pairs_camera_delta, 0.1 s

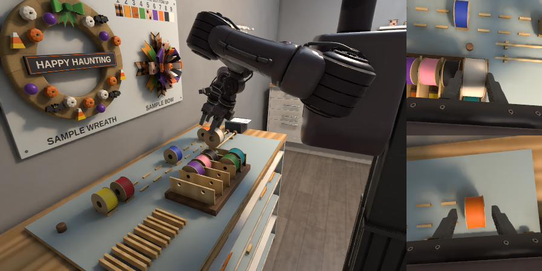R 8 -80 1282, -33 78 53, 50 -33 80, 60. L 46 -26 961, -33 78 53, 50 -33 80, 40. Base. Camera 527, -3 -93 -37

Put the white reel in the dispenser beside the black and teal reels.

R: position x=+0 y=+2 z=+1 | L: position x=+1 y=+16 z=+7 rotation rx=+0.4 ry=-0.5 rz=+0.0 grip=-10 | base forward=+0 left=+0 turn_left=+0.0
